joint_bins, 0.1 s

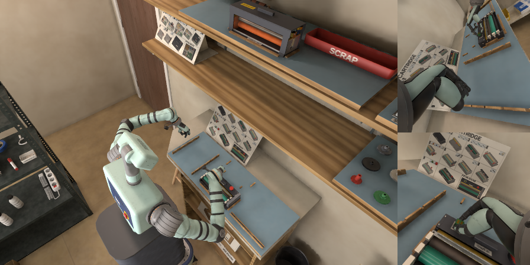R joints 39 30 -32 112 56 -91 89, 508 -57 83, 0 43 -90, 100 0 0, 4, tips 13 27 105, 13 49 106, 6 38 54. L joints 44 66 -26 103 111 -81 4, 505 258 150, 0 0 -100, -57 82 0, 0, tips 18 -37 68, 14 -40 105, 5 -36 63. Torso joints 247. Base. Camera -93 -685 1418, 40 53 -74, 78 -63 -3

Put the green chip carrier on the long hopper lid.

127 127 128 128 127 129 129 0 128 128 128 128 128 128 128 128 128 128 128 128 128 128 128 128 0 128 128 128 128 128 128 128 128 128 128 128 128 128
